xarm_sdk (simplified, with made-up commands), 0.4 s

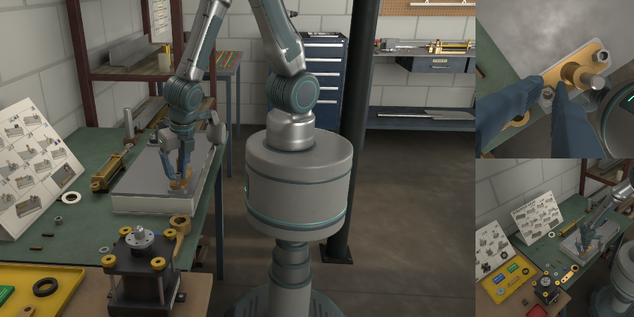R 341 208 938, 13 -16 -98, -74 -67 1, 18. Base. Camera 69 1198 1441, 10 -91 -41, -99 -11 0
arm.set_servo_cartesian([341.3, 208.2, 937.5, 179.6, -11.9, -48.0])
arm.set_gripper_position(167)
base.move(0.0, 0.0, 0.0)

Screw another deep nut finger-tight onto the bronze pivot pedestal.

arm.set_servo_cartesian([341.7, 208.0, 934.2, 179.5, -11.9, -48.0])
arm.set_gripper_position(0)
